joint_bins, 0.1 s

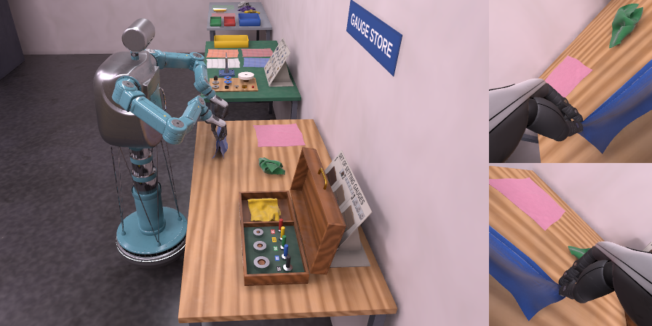R joints 68 33 -83 118 31 -88 81, 455 -91 125, 0 0 -100, 100 2 0, 0, tips 14 37 125, 23 49 125, 8 52 126. L joints 78 43 -94 123 34 -80 87, 450 141 125, 0 0 -100, -100 -1 0, 0, tips 16 -37 125, 23 -48 125, 5 -45 122. Torso joints 380. Base. Camera 635 -1941 1143, -2 84 -53, 100 3 0

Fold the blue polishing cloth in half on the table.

131 128 132 135 133 120 129 0 128 128 128 128 128 128 128 128 128 131 130 132 136 133 121 129 0 128 128 128 128 128 128 128 128 128 128 128 128 128
